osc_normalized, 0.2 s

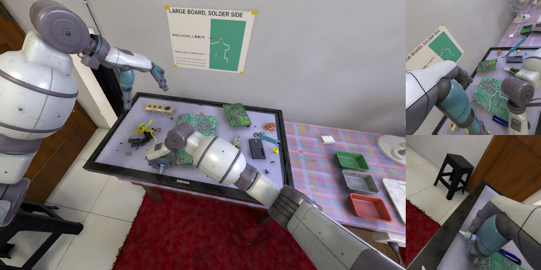R 596 200 623, -1 1 -100, 10 99 1, 19, tips 23 36 154, 30 76 155, 6 76 155. L 673 190 981, 1 -1 -100, -70 72 -1, 119, tips 22 14 152, 30 -130 154, 6 -130 154. Base. Head 0 52. Camera 228 0 1323, 62 0 -78, 0 -100 0

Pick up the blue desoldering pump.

[0.000, 0.000, 0.000, 0.000, 0.000, 0.000, 0.95, 0.000, -0.005, 0.002, 0.000, -0.020, 0.000, 0.000, 0.008, -0.002, 0.000, 0.000, 0.000, 0.000, 0.000, 0.000, -1.00, 0.000, 0.000, 0.000, 0.000, 0.000, 0.000, 0.000, 0.000, 0.000, 0.000, 0.000, 0.000, 0.000, 0.000]
